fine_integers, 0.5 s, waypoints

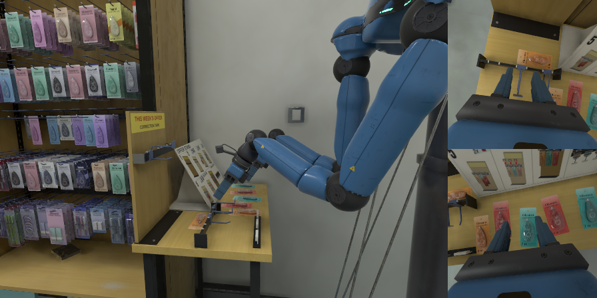R 445 -401 117, 57 0 -82, 0 -100 0, 52. L 528 -95 134, 57 0 -82, 0 -100 0, 40. Base. Camera 384 719 410, 15 -98 -14, -99 -15 -2
44533,-40125,11678,-29952,-25,-9448,5193,52799,-9515,13381,-29941,-14,-9390,3999,0,0,0

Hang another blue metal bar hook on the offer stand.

44532,-40096,11691,-29951,-26,-9448,5194,53036,-9526,9186,-29980,-2,-9407,3998,2,3,1
